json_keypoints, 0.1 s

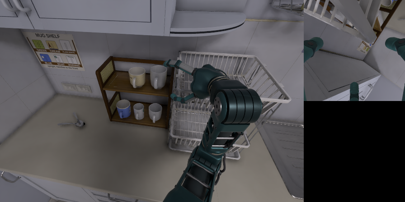R 526 -103 470, 78 53 -33, -58 81 -6, 116, tips 0 -66 153, 57 33 152, -58 33 153. Base. Head -1 41. Camera 114 -2 725, 75 -2 -66, -2 -100 0
{"arm": {"points": [432.1, -167.1, 509.3, 565.4, -158.2, 474.5, 485.9, -47.8, 465.7], "thumb": [0.0, -66.4, 152.9], "index": [57.2, 33.0, 152.4], "middle": [-57.9, 33.5, 152.7]}, "base": [0.0, 0.0, 0.000], "head": [-0.023, 0.722]}

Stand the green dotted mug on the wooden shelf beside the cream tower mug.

{"arm": {"points": [431.4, -216.5, 523.7, 560.0, -195.7, 478.0, 473.7, -90.1, 487.6], "index": [57.4, 33.5, 152.3], "middle": [-57.5, 33.5, 152.8]}}
